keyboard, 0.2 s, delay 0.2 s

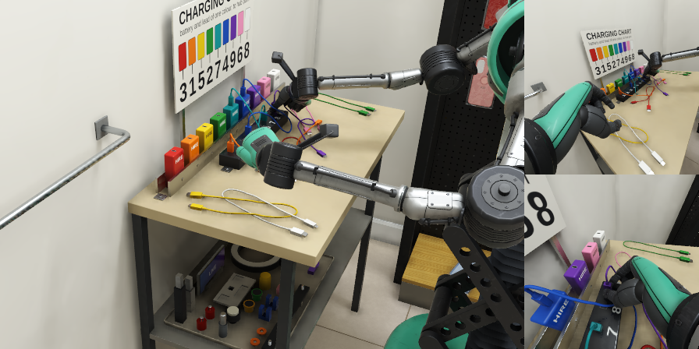R 64 699 1596, -55 77 32, 47 -4 88, 0, tips 17 38 124, 16 55 125, 7 45 63, -10 43 56, -22 42 51. L 44 582 1066, 19 78 59, 54 42 -73, 14, tips 15 -26 125, 15 -68 125, 6 -44 74, -10 -40 66, -22 -39 60. Base. Camera 744, 2 50 87, 100 -4 0

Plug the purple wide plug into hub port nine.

R> a1 f1 L> x1
